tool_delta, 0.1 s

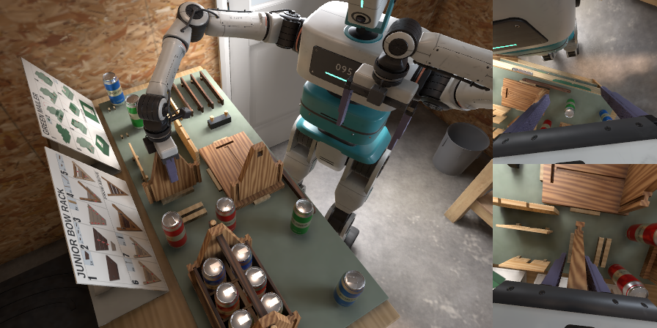R -228 837 639, 0 100 0, 49 0 -87, 44. L 303 633 612, 0 100 0, 80 0 -59, 128. Base. Camera 967, 0 78 62, 100 0 0

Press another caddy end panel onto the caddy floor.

R500500499500500500460 L500500500 B500500500
